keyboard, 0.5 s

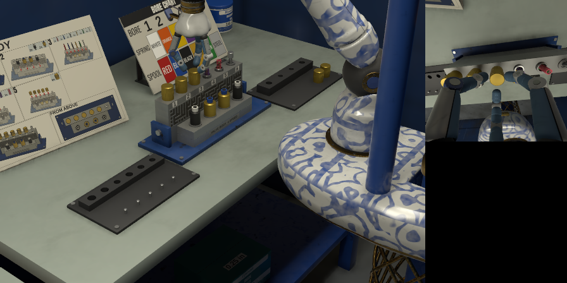R -54 754 1626, -1 100 0, 97 1 25, 34, tips 0 -24 146, 23 12 146, -21 13 146. Base. Camera 938, 0 52 86, 100 1 0

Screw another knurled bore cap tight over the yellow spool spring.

> q64 z2 middle -1 -1 1
